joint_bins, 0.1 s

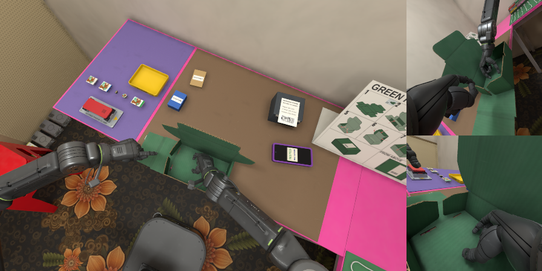R joints 83 27 -112 92 53 -25 79, 536 28 817, -16 41 -90, 94 35 0, 21, tips 13 16 105, 12 63 105, 5 36 62, -9 33 55, -18 33 50. L joints 29 66 -35 121 75 -46 -10, 478 203 910, 21 -15 -97, -62 74 -25, 0, tips 27 -66 79, 24 -92 102, 4 -34 54, -9 -32 50, -19 -32 46. Torso joints 681. Base. Camera 430 -40 1556, 30 10 -95, 39 -92 2

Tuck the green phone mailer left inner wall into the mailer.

128 128 128 128 128 128 128 71 128 128 128 128 128 128 128 128 128 128 128 128 128 128 128 113 131 137 134 107 137 150 0 128 128 128 128 128 128 128 128 128 128 128 128 128 128 128 128 128 128 128
